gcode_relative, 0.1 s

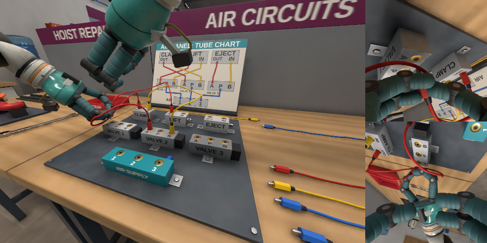R 444 124 1035, 40 63 -67, -92 25 -31, 20, tips 0 -19 130, 12 17 130, -12 18 131. L 546 216 923, 39 -60 -70, 92 26 29, 0, tips 0 10 130, 12 1 128, -12 -12 131. Base. Head 0 26. Camera 200 0 1058, 90 0 -43, 0 -100 0

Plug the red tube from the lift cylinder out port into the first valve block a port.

T1 G91 G1 X0.0 Y0.0 Z0.0 A0.0 B0.0 C0.0 S19.6
T2 G91 G1 X0.5 Y0.1 Z-2.1 A0.3 B-0.2 C0.0 S0.0
T2 M100 (thumb) 0.0 -1.0 -0.5
T2 M100 (middle) 0.0 1.0 -0.5
